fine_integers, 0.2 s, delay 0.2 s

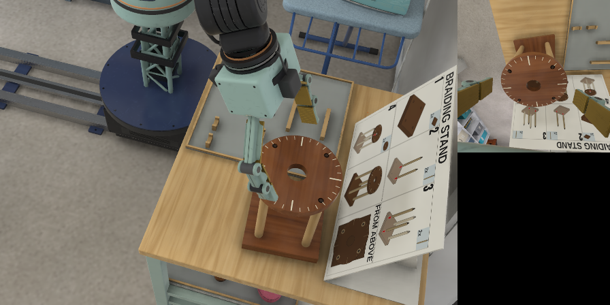R 747 585 246, 7 39 -92, -98 18 0, 176. Camera 1318 610 1092, -54 -14 -83, -29 96 3
74690,58451,24575,-17993,21481,3735,17600

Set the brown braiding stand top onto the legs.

74326,56182,30727,-18070,21543,3752,17600
